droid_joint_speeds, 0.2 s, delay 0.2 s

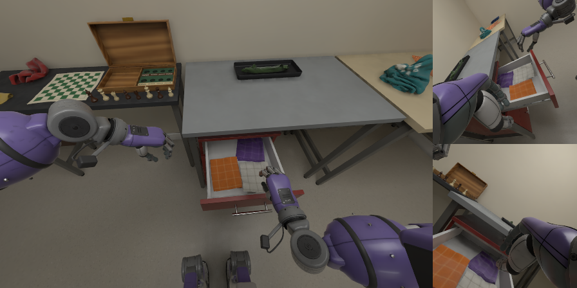R joints 49 64 -97 135 -60 -82 108, 343 -186 779, 59 0 -81, 81 0 59, 17, tips 15 31 124, 21 63 125, 4 63 125, -12 63 122. L joints 82 66 -66 123 85 -54 -21, 415 149 862, 0 0 -100, -34 94 0, 21, tips 15 -29 124, 21 -65 125, 4 -64 125, -13 -65 122. Torso joints 392. Base. Head -5 55. Camera 171 -6 1260, 57 -5 -82, -9 -100 0

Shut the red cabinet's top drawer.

[-0.21, -0.34, -0.26, -0.42, -0.52, -0.36, 0.17, 0.95, 0.000, 0.011, 0.000, 0.000, -0.008, 0.000, 0.000, -0.007, 0.000, 0.000, -0.005, 0.000, 0.00, 0.00, 0.00, 0.00, 0.00, 0.00, 0.00, 0.78, 0.000, 0.000, 0.000, 0.000, 0.000, 0.000, 0.000, 0.000, 0.000, 0.000, 0.000, 0.000, -0.002, 0.000, 0.000, 0.00, 0.00, 0.00]
